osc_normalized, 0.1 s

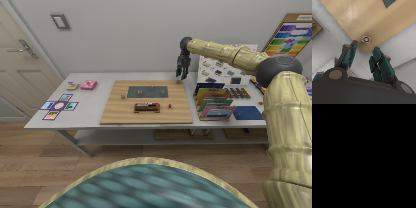R 922 23 82, 0 -1 -100, 61 79 -1, 44. Camera 127 20 602, 65 17 -74, 25 -97 0

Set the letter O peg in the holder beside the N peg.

[-0.015, 0.008, -0.010, 0.000, 0.000, 0.000, 0.22]
